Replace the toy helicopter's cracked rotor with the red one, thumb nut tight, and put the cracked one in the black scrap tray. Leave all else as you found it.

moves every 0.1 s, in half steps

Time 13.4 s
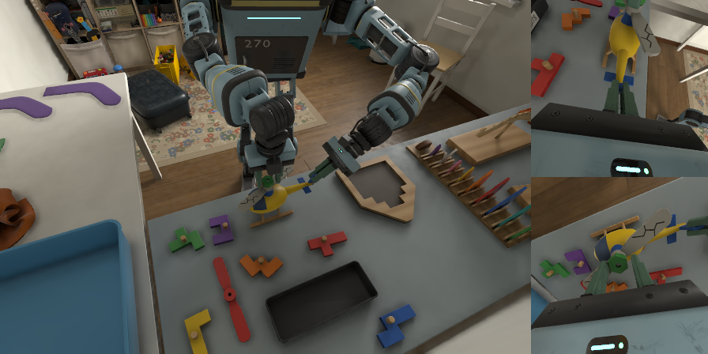C551 R506641357500600500596500529041e462588420 L537652371428564472463500593006e622604447

R499500498500544500500
R500500500500584500500
R501500502501604502500
R498500501501608502500e504510502
R500500500500608500500
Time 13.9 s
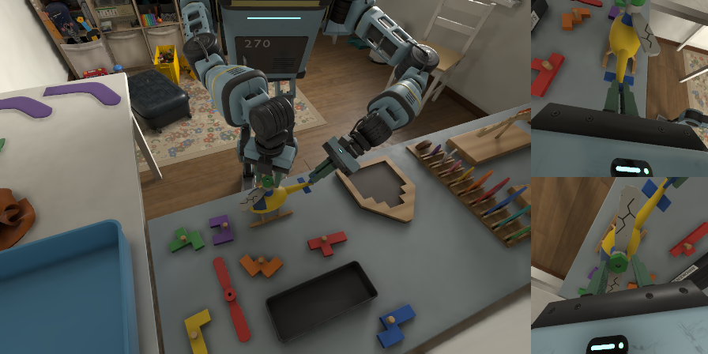C551 R506641357500600500591500458041e462588420 L537652371428564472463500593006e622604447

R500502500500608500500
R499500498501610502500
R500500500501610502500
R500498500501608502500
R498500501501608502500
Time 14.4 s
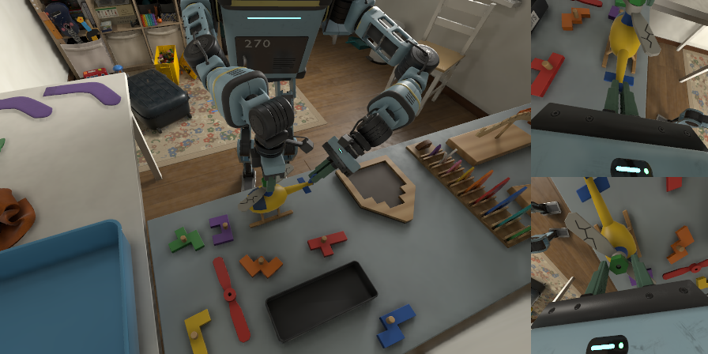C551 R506641356500600501513501401041e463589420 L537652371428564472463500593006e622604447

R500500500498608501500
R500500500498608501500
R500500500501608502500
R500500500501608502500
R500500500501608502500
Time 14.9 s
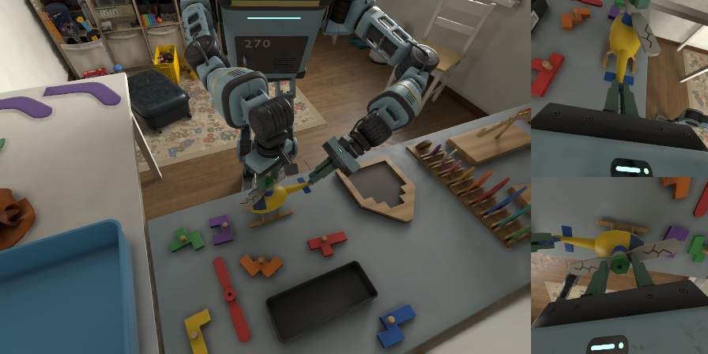C551 R506641356500600500424500436041e463590420 L537652371428564472463500593006e622604447

R498500501501608502500
R500500500499608503500
R500500500499608503500e502512506
R501500502500608500500
R501500502500610500500
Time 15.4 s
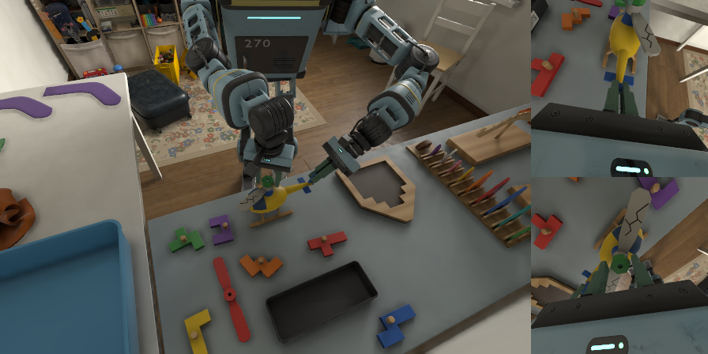C551 R506641357500600500405500530041e463592421 L537652371428564472463500593006e622604447

R500500500501608502500
R500500500501608502500
R500500500501608502500
R500500500499608503500
R500500500501608502500
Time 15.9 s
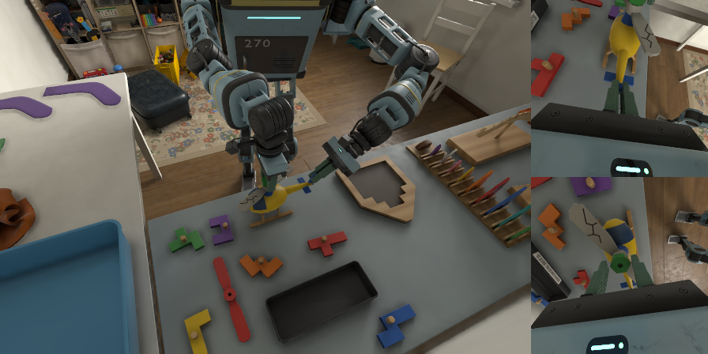C551 R506641356500600500475500597041e464592421 L537652371428564472463500593006e622604447

R500500500501602502500
R498500501501564502500
R500500500500524500500
hold
R500500500500500500477
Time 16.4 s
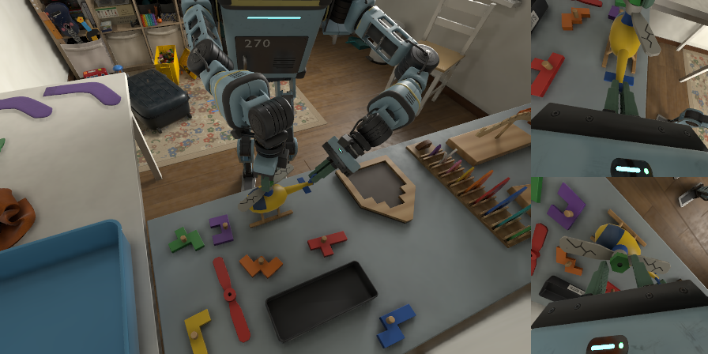C551 R506641356500600500523500597041e465592421 L537652371428564472463500593006e622604447

hold
hold
hold
R500500500500492500500
R500500500500454500500
